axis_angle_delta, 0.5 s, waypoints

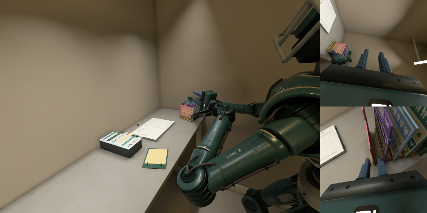R 658 -251 52, 76 -8 -64, -11 -99 0, 20. L 448 74 317, 91 -40 13, -13 4 99, 30. Base. Camera 67 713 510, 67 -67 -31, -72 -70 -5

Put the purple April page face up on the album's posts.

right position: -2.8 -1.6 6.0; rotation: 0.48 0.88 -0.01 4.3; gripper: 1.4
left position: 0.0 0.0 0.0
base: 0.0 0.0 0.0
